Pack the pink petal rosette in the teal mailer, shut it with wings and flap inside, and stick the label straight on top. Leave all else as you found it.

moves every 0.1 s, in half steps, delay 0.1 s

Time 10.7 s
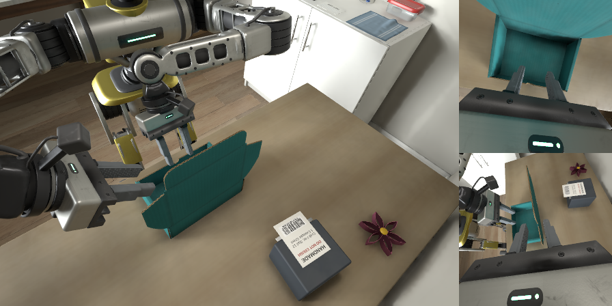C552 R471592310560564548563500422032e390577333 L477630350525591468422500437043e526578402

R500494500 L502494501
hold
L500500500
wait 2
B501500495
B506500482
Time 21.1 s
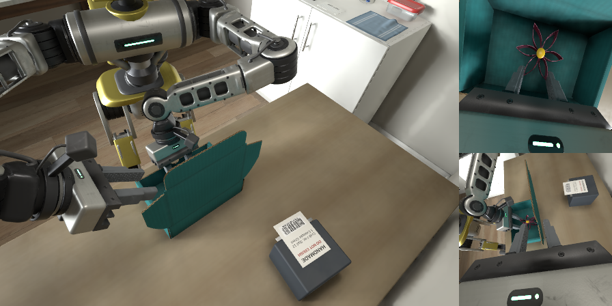C552 R471597311560564548562500422032e387580332 L478657349525591468422500437044e531590390

hold
hold
hold
L499492502
L498476503
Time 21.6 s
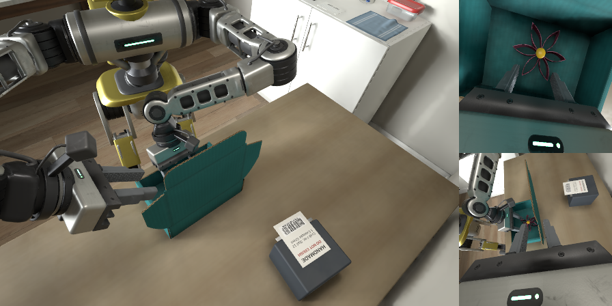C552 R471597311560564548562500422032e387580332 L478657349525591468422500437064e531590390

L498450503500504500500
L497418505498512503500
L510406511495528508495
L538418519492548514500
L563442523488560516496
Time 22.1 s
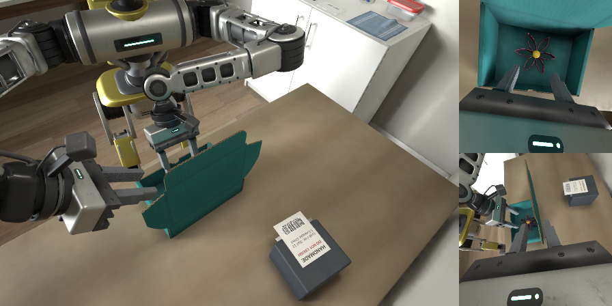C552 R471597311560564548562500422032e387580332 L480639351516591462413494451059e542581400

L579468525483564516500
L585484527480562513497
L586488525476558511500
L583488526475554510496
L578488522474548507500
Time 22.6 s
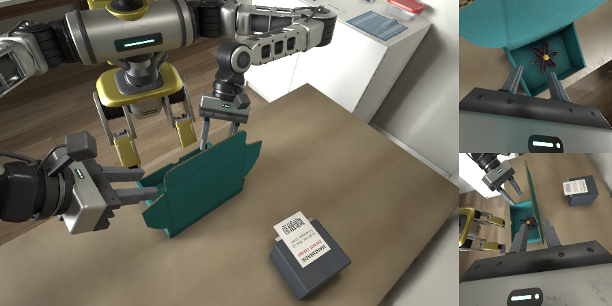C552 R471597311560564548562500422032e387580332 L502631358477582448403478508048e564593443

L574486518471544505500
L572484509468544506496
L574478492466544505500
L571474476464542506496
L568468460459542505500
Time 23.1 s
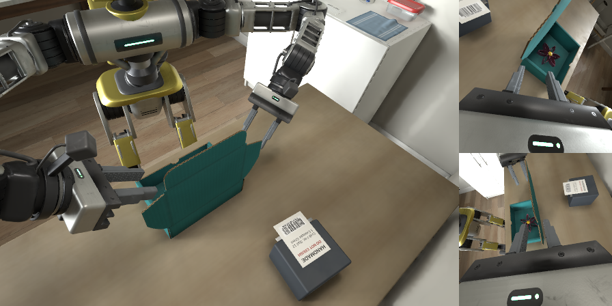C552 R471597311560564548562500422032e387580332 L522626359449563442417481553040e564598462

L562462446455542505500
L545468450462534505500
L528480466474522505500
L515490483485510502500
L506496494
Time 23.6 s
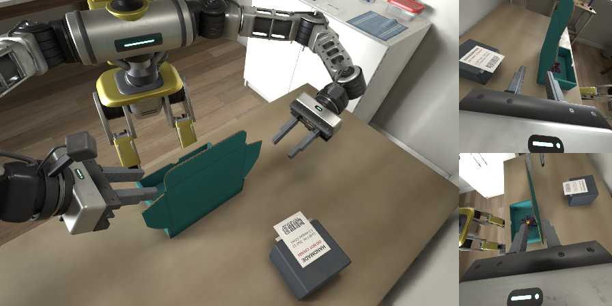C552 R471597311560564548562500422032e387580332 L535618348429541443437499578040e565603451

hold
hold
R514514508 L487500490
R528530520500500500497 L476500482
R541546533 L470502479
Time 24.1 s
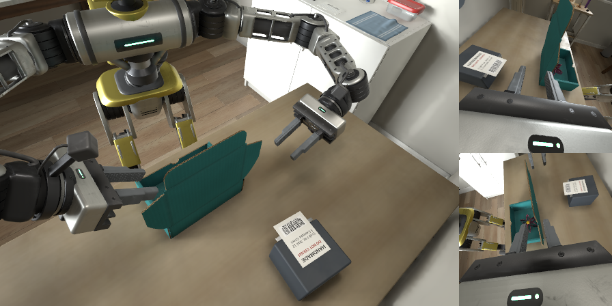C552 R473599312560564548562500422032e387581332 L534618347429540443437500578040e565603449

R550554541500500500493 L469500481
R548552540 L473500486
R539542531500500500490 L482500491
R525528520e507504500 L488500497
R514514511 L493500500
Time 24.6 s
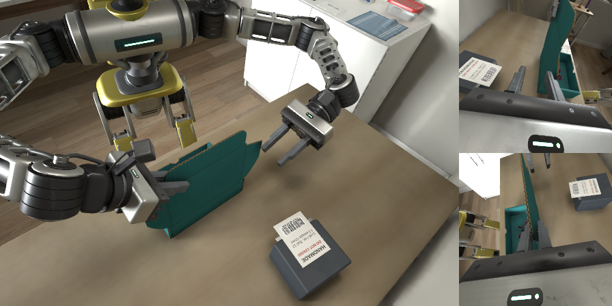C552 R485612321559564548563501422012e390586331 L527618343429541443437500578040e564603446

R506506506
R502502501
L500500500
R500498500498500499488
R500500500
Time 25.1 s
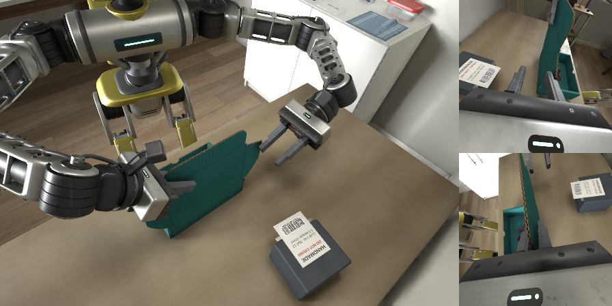C552 R486613322559565548563500422010e390586331 L526618343429541443437500578040e564603446

hold
hold
L499500502
L494500510498500503500
L487500520494500506500
L480500525492500509500
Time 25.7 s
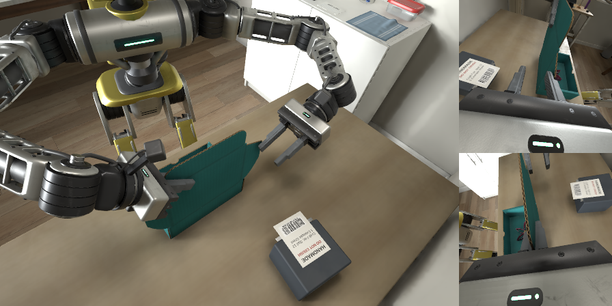C552 R486613322560565548563500422002e390586331 L525618344428539442437500578040e565604449

L470500526490502513500
L460500520489502514500
L450500512489502514500
L449498499489502514500
L451498484489502514500
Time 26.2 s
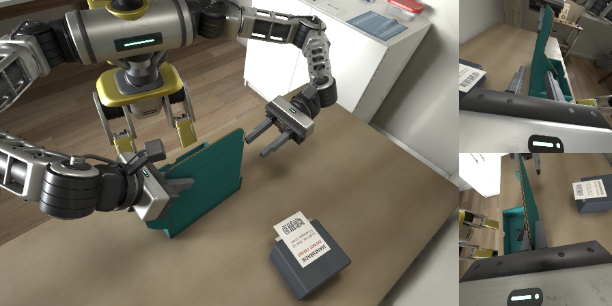C552 R485613323558565549565500424003e391586331 L516618349425524439437500577039e564607454

L451496472490502513500
L451496465491502511500
L451496465493500507500
L457496466495500504496
L473498471498500503500
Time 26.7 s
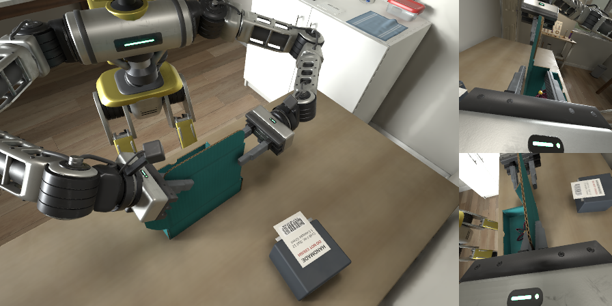C552 R486613322560565548563500422003e390586331 L504617341423512438437500578038e563613445

L491500476499500502489
L497500482
L498500485
hold
hold
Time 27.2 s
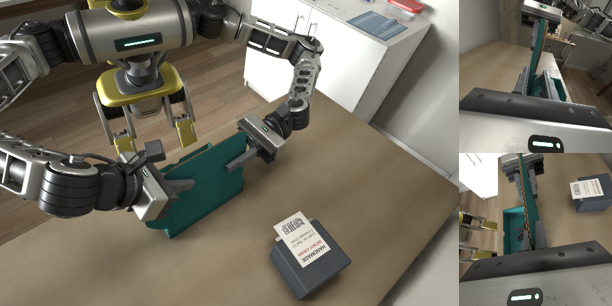C552 R486613322560565547562499422002e390586331 L501617336422510438438500578025e562614440

hold
L501500498500498500491
hold
L502500501500500500500
hold
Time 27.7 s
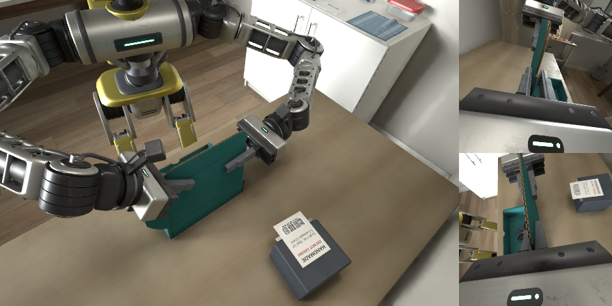C552 R486613322560565547562499422002e390586331 L501617336423510437437500578016e562614440

R499500502502498501540 L501500498500500500484
R499500502502498501540 L501500498
R501500498500500500532
hold
hold
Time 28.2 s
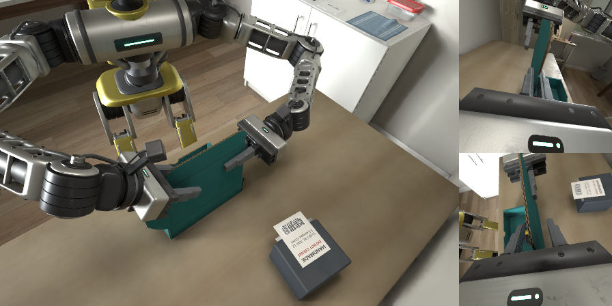C552 R486613322559565548563500422045e391586331 L501617336423510438437500578009e562614440

hold
R468512483496500502500 L499500502
R437524465492500505500
R420532458491500506500 L497500501498500499500
R422530463493498507500 L498500503497500498500
R434516480495498504500 L497500505494500494500
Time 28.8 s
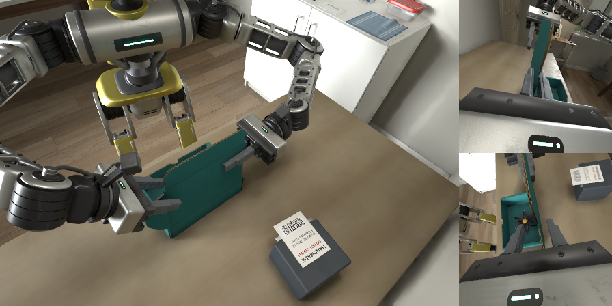C552 R473619315557569544563498422045e380588331 L501617336423510438437501578009e562614440

R451500503496500500500 L493500507493500493500
R463498526492500497500 L490502513487500490500
R468504544489500498500e440490517 L488502516482500487500
R477512556491500499500 L489504517480498483500
R486518564491500499500 L489506517478494482500
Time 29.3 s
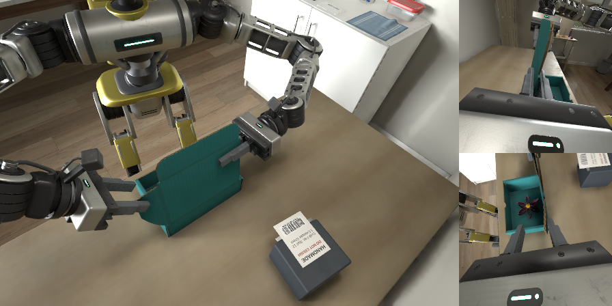C552 R461620320558572539562492422046e365587335 L498618340422510439440516579009e562616443

R496522563492498497500 L485508517475492480500
R500524557492498497500 L482510517472494478500
R498526541493498500500 L481514519468496475500
R495526530494498501500 L478518524467498473500
R491528522494498501500 L478522524468498475500
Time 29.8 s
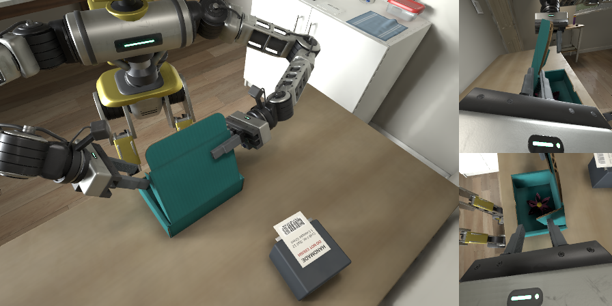C552 R458626333559574532562485423045e357588338 L494620346425509434445546569009e562618450

R488530519494500501500 L479524522470500477500
R490530515 L478524520470502477500
R492528514497500501500 L481524519472502478500
R492526509 L483522516475500480500
R491518504499500502500 L486520510479500485500
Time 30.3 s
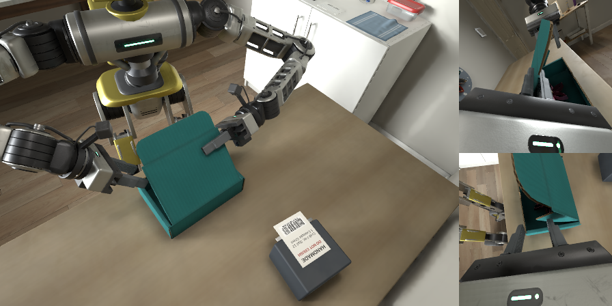C552 R455634338558576529562482424045e353591340 L489627352427507432458574552009e560624455

R477494488 L490516508484500488500
R467466473498500503500 L492512505489500491500
R483434466495500504500e497470505 L495508504492500495500
R509412470495500504514e520458494 L498508503493500496500
R542416486497500505500e547456482 L498506503495500497500
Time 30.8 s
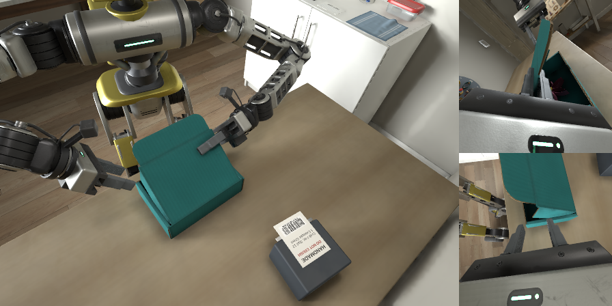C552 R451625332556578527562482424045e353586341 L487630354428506431466584543009e558628457

R565436505497502505534 L497504501495500497500
R582466535495502504500 L499504502
R590490560495502504500 L499502502497500498500
R593502574495502504500e579466486 L499502502
R589506577496500502500e582462492 L500502500498500499500
